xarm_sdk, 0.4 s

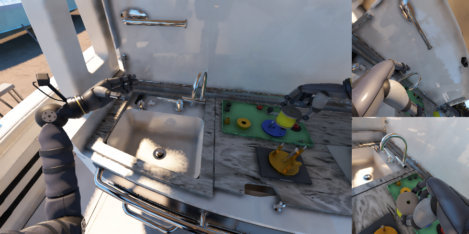R 541 -319 184, -20 35 -91, 87 50 0, 30, tips 14 16 124, 15 78 125, 6 45 63, -10 43 56, -22 42 51. L 519 203 256, 14 -99 7, -99 -13 7, 96, tips 15 12 123, 21 -106 124, 4 -106 125, -13 -107 122, -28 -104 102. Base. Camera 131 9 543, 69 9 -72, 12 -99 0
right.set_servo_cartesian([540.9, -319.1, 184.1, 179.8, -23.8, 119.9])
right.set_gripper_position(266)
right.move_thumb(13.9, 16.2, 124.3)
right.move_index(14.7, 77.7, 125.3)
right.move_middle(6.1, 44.9, 63.1)
right.move_ring(-10.2, 42.5, 55.5)
right.move_little(-21.9, 41.5, 50.6)
left.set_servo_cartesian([519.3, 203.4, 256.3, 46.4, -84.1, 51.4])
left.set_gripper_position(850)
left.move_thumb(15.0, 12.0, 123.1)
left.move_index(21.1, -105.6, 124.2)
left.move_middle(4.0, -106.2, 125.3)
left.move_ring(-12.6, -106.9, 121.5)
left.move_little(-28.1, -104.4, 102.2)
base.move(0.0, 0.0, 0.0)

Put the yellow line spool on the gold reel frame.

right.set_servo_cartesian([464.3, -346.0, 188.8, 180.2, -25.2, 129.4])
right.set_gripper_position(133)
right.move_thumb(15.8, 28.0, 122.2)
right.move_index(15.9, 65.7, 123.6)
right.move_ring(-10.4, 42.8, 55.2)
right.move_little(-21.4, 41.5, 50.7)
left.set_servo_cartesian([519.0, 203.7, 256.3, 46.4, -84.1, 51.5])
base.move(0.2, 0.0, 0.0)
